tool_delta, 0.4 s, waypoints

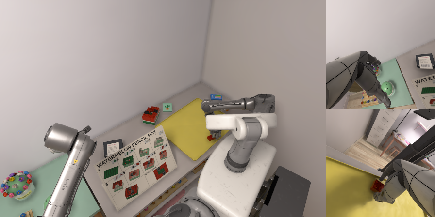R 345 1085 892, 0 100 0, 45 0 -89, 25, tips 14 22 135, 17 79 136, 7 47 80, -11 43 71. L -389 674 459, 0 100 0, 79 0 -62, 104, tips 9 10 133, 25 -112 135, 6 -113 135, -11 -113 131. Base. Camera 1913, -1 68 73, 100 1 0

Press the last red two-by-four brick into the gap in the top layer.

R500500505500500500476t502509500i500491500m500500500r500500499 L500500500500500500500 B500500500
